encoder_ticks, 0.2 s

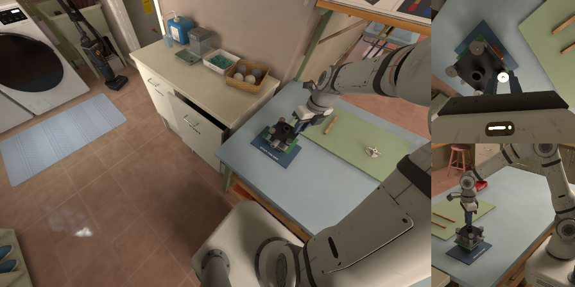R joints -27 18 110 0 52 -29, 481 215 128, 0 0 -100, 84 -55 0, 24. Torso joints 489. Base. Camera -26 198 626, 38 36 -85, 69 -72 0
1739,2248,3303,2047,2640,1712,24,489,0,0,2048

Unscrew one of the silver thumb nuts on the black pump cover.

1742,2247,3302,2053,2644,1370,18,489,0,0,2048
